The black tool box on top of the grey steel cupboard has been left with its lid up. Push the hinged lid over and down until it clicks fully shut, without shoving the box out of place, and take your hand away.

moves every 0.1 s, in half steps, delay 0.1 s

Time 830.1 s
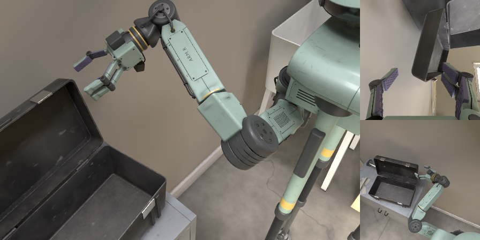C546 R440628406421540454552503414098e535637365

R460514475502470506500e456504533
R460512473501466504500e452506539
R464512474501466504500
R479504475503472503500
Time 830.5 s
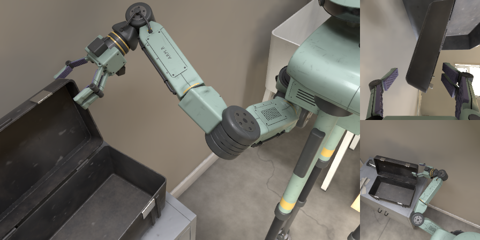C546 R431631400433539436571506429098e526636373

R494494477509480503500e482506516
R512488479518490503500e499506496
R522486484523498501500e514500485
R518490490
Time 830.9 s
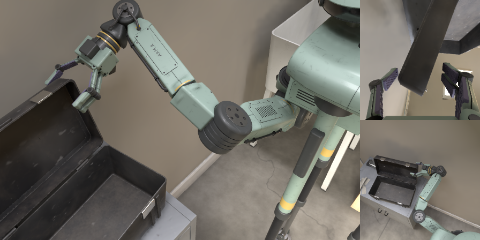C546 R433629396439546436577515437098e526637374

R507498496504500501500
hold
hold
R500498500
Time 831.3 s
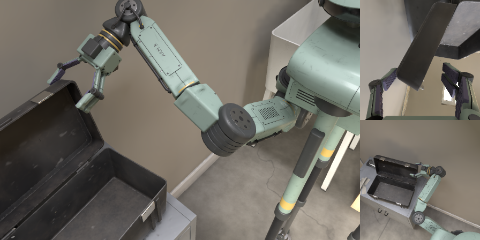C546 R433628395439547437577516438098e526637373

hold
hold
hold
hold
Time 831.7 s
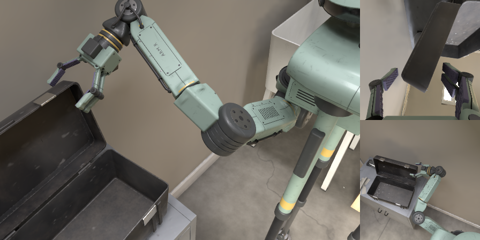C546 R433628395439547437577516438098e526637373

hold
hold
hold
hold
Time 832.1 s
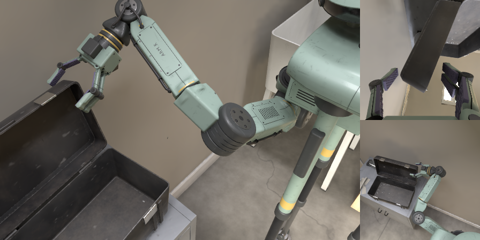C546 R433628395439547437577516438098e526637373

hold
hold
hold
hold
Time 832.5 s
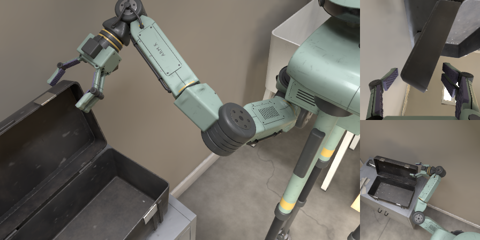C546 R433628395439547437577516438098e526637373

hold
hold
hold
hold
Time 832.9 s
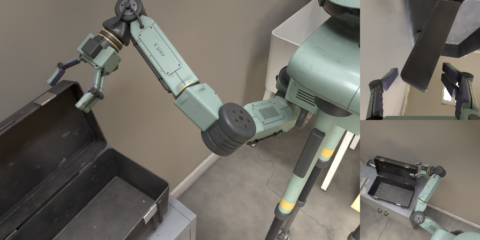C546 R433628395439547437577516438098e526637373

hold
hold
hold
hold
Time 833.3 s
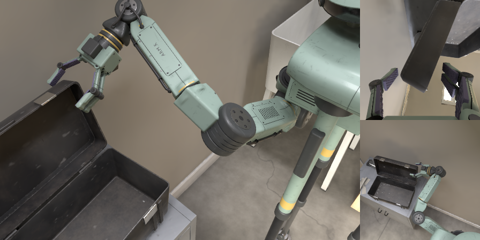C546 R433628395439547437577516438098e526637373

hold
hold
hold
hold
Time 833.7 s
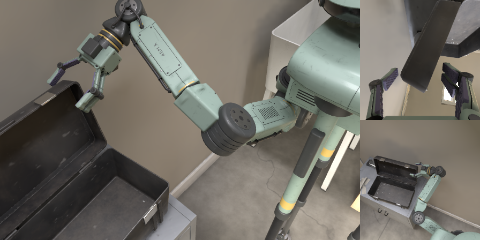C546 R433628395439547437577516438098e526637373

hold
hold
hold
hold
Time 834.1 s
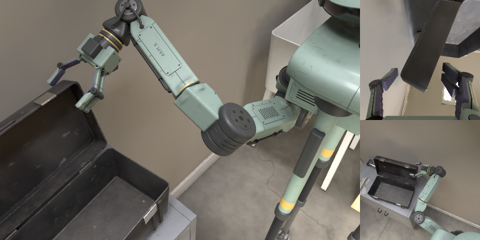C546 R433628395439547437577516438098e526637373

hold
hold
hold
hold
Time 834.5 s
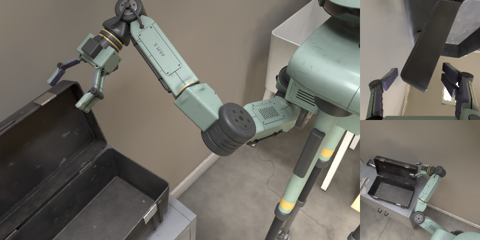C546 R433628395439547437577516438098e526637373

hold
hold
hold
hold
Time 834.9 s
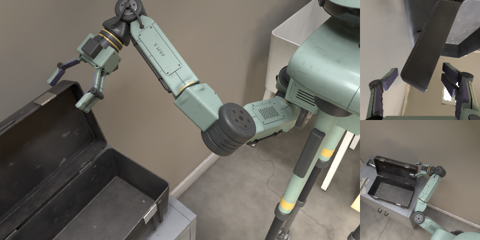C546 R433628395439547437577516438098e526637373

hold
hold
hold
hold
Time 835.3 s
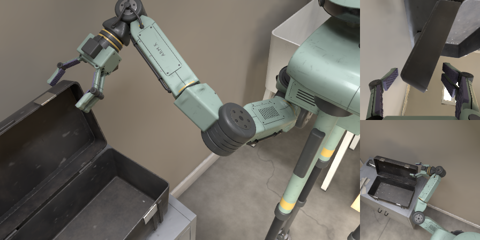C546 R433628395439547437577516438098e526637373

hold
hold
hold
hold
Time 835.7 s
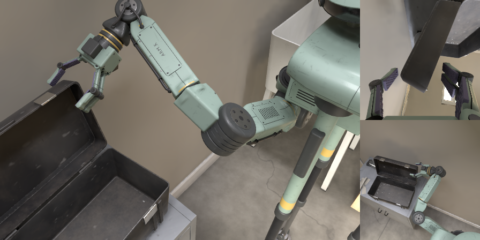C546 R433628395439547437577516438098e526637373

hold
hold
hold
hold
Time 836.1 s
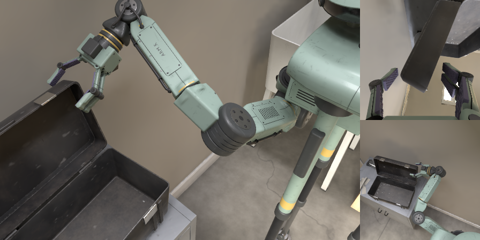C546 R433628395439547437577516438098e526637373

hold
hold
hold
hold
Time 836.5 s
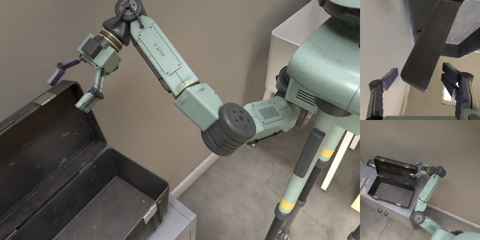C546 R433628395439547437577516438098e526637373

hold
hold
hold
hold
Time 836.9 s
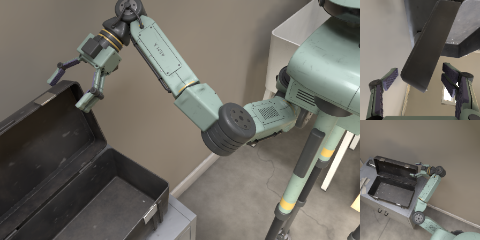C546 R433628395439547437577516438098e526637373

hold
hold
hold
hold
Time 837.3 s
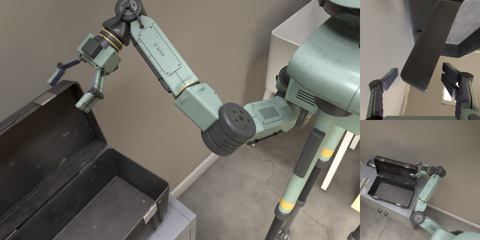C546 R433628395439547437577516438098e526637373

hold
hold
hold
hold
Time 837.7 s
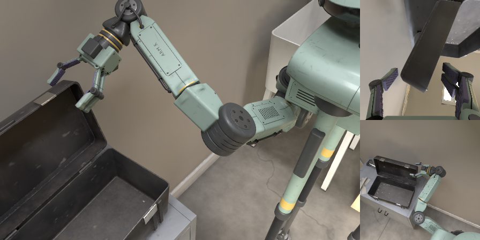C546 R433628395439547437577516438098e526637373

hold
hold
hold
hold
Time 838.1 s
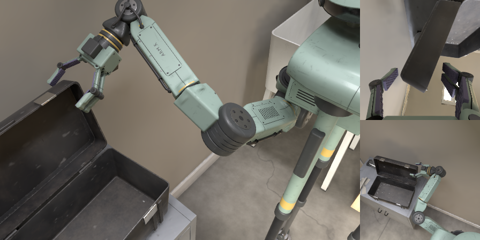C546 R433628395439547437577516438098e526637373

hold
hold
hold
hold
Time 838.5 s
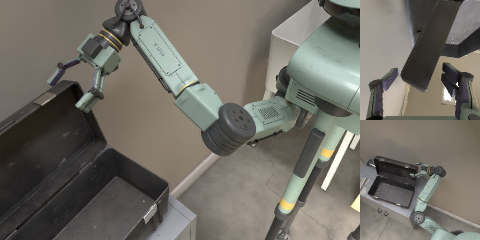C546 R433628395439547437577516438098e526637373

hold
hold
hold
hold
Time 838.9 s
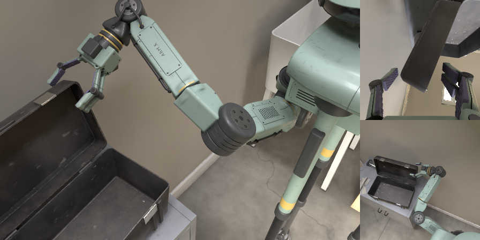C546 R433628395439547437577516438098e526637373

hold
hold
hold
hold
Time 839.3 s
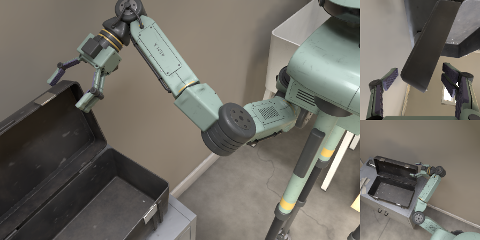C546 R433628395439547437577516438098e526637373

hold
hold
hold
hold
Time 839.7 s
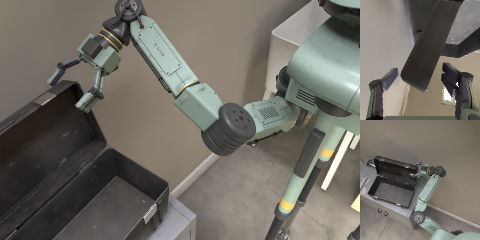C546 R433628395439547437577516438098e526637373

hold
hold
hold
hold
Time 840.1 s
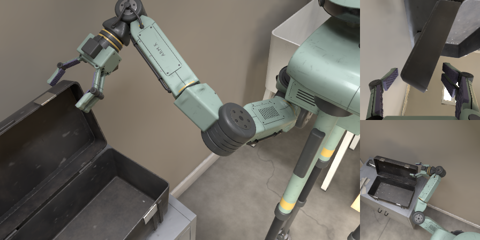C546 R433628395439547437577516438098e526637373

hold
hold
hold
hold
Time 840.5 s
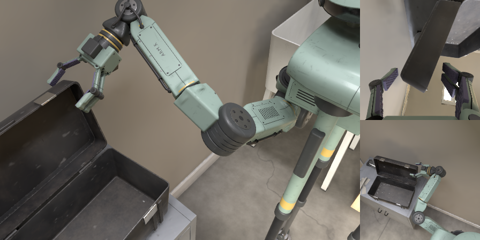C546 R433628395439547437577516438098e526637373

hold
hold
hold
hold
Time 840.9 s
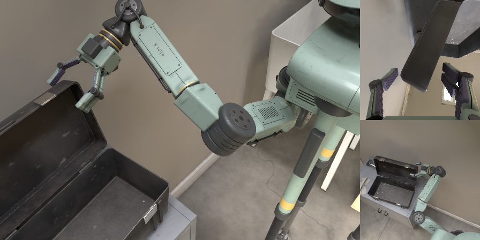C546 R433628395439547437577516438098e526637373

hold
hold
hold
hold
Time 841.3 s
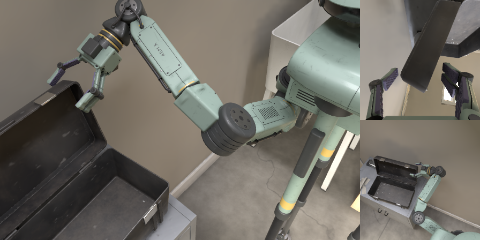C546 R433628395439547437577516438098e526637373

hold
hold
hold
hold
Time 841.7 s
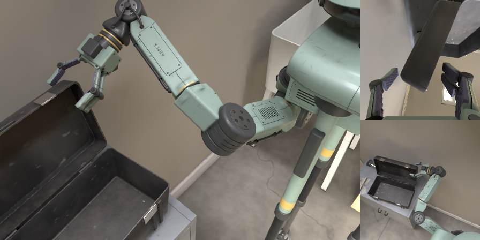C546 R433628395439547437577516438098e526637373

hold
hold
hold
hold
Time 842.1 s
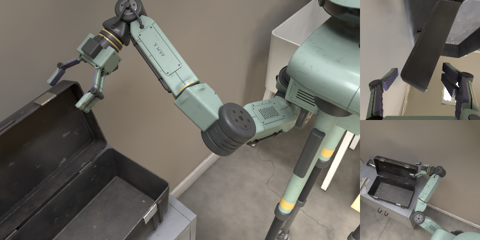C546 R433628395439547437577516438098e526637373

hold
hold
hold
hold
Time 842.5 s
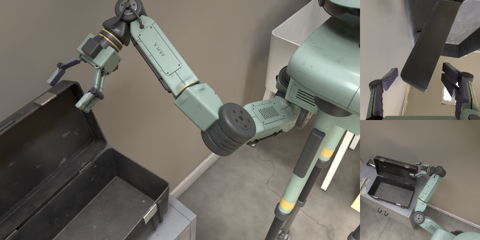C546 R433628395439547437577516438098e526637373

hold
hold
hold
hold
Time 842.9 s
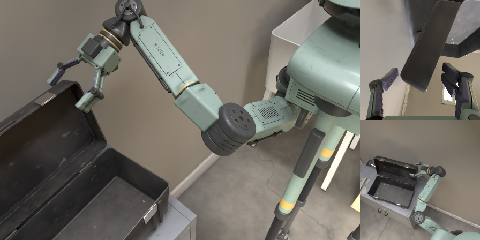C546 R433628395439547437577516438098e526637373

hold
hold
hold
hold
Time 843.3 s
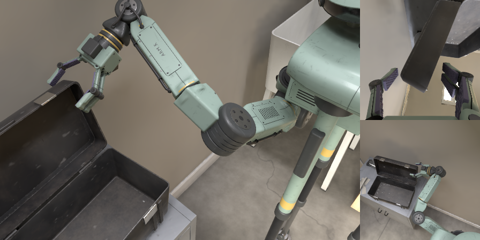C546 R433628395439547437577516438098e526637373

hold
hold
hold
hold
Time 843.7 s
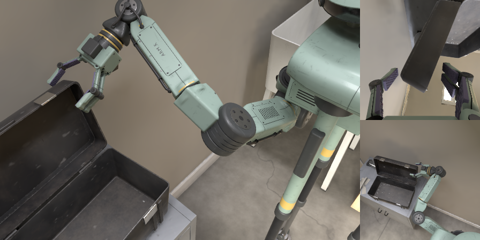C546 R433628395439547437577516438098e526637373

hold
hold
hold
hold
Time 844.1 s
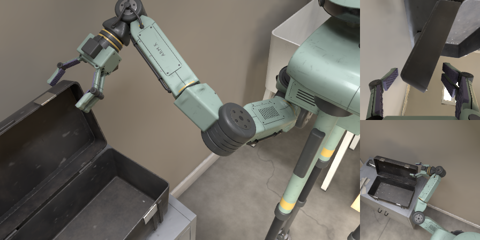C546 R433628395439547437577516438098e526637373

hold
hold
hold
hold
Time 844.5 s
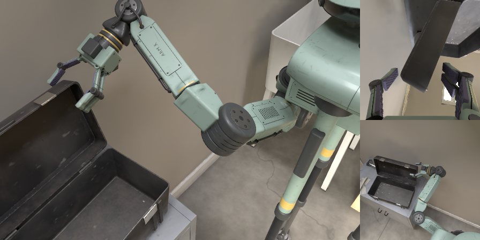C546 R433628395439547437577516438098e526637373

hold
hold
hold
hold
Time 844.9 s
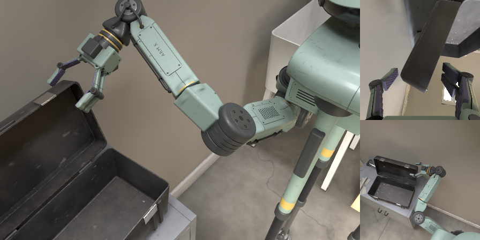C546 R433628395439547437577516438098e526637373

hold
hold
hold
hold
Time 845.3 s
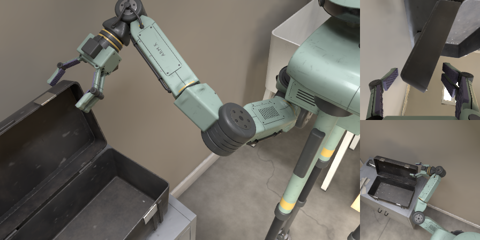C546 R433628395439547437577516438098e526637373

hold
hold
hold
hold
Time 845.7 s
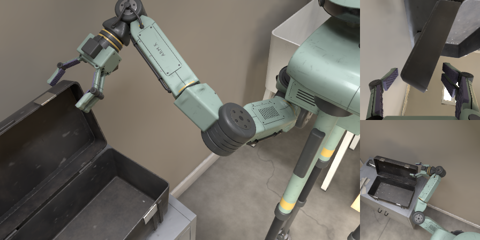C546 R433628395439547437577516438098e526637373

hold
hold
hold
hold
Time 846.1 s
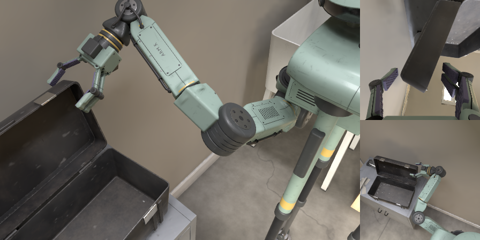C546 R433628395439547437577516438098e526637373

hold
hold
hold
hold
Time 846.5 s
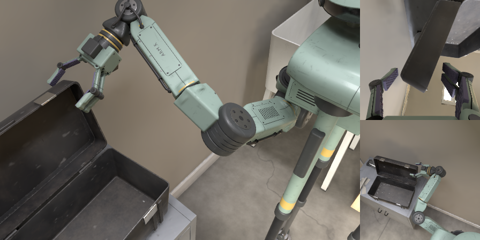C546 R433628395439547437577516438098e526637373

hold
hold
hold
hold
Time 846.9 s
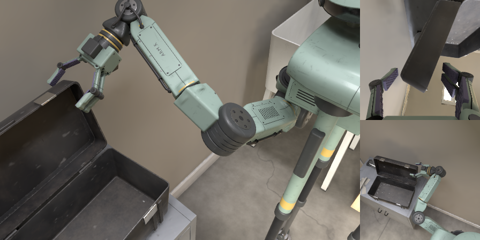C546 R433628395439547437577516438098e526637373

hold
hold
hold
hold
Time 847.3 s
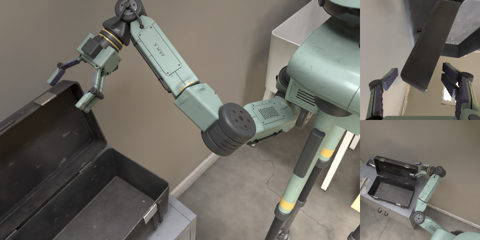C546 R433628395439547437577516438098e526637373

hold
hold
hold
hold
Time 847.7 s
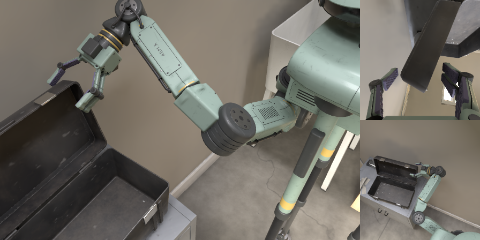C546 R433628395439547437577516438098e526637373

hold
hold
hold
hold
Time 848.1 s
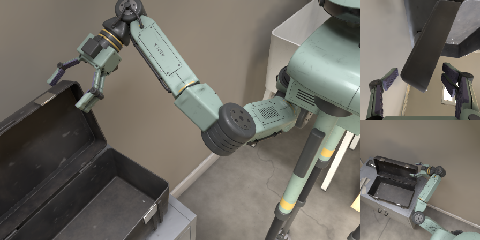C546 R433628395439547437577516438098e526637373

hold
hold
hold
hold
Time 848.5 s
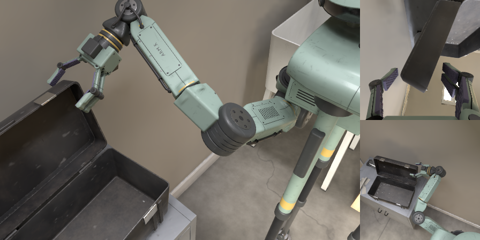C546 R433628395439547437577516438098e526637373

hold
hold
hold
hold
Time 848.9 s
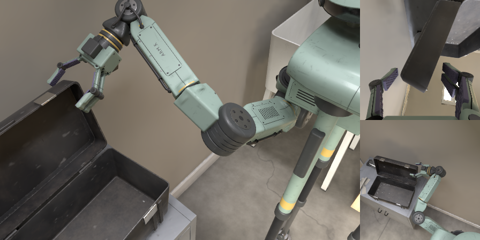C546 R433628395439547437577516438098e526637373

hold
hold
hold
hold
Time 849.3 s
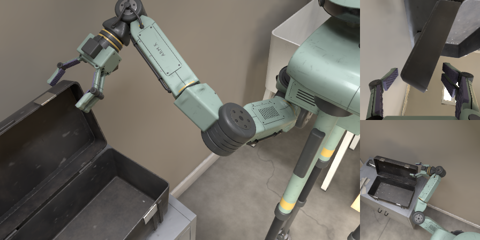C546 R433628395439547437577516438098e526637373

hold
hold
hold
hold
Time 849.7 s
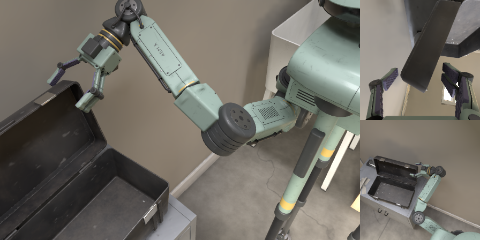C546 R433628395439547437577516438098e526637373

hold
hold
hold
hold
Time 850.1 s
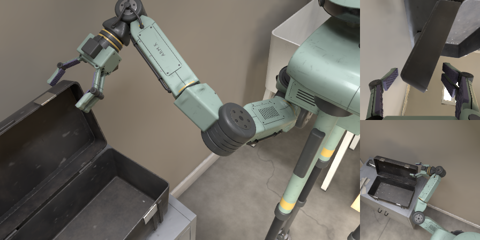C546 R433628395439547437577516438098e526637373

hold
hold
hold
hold
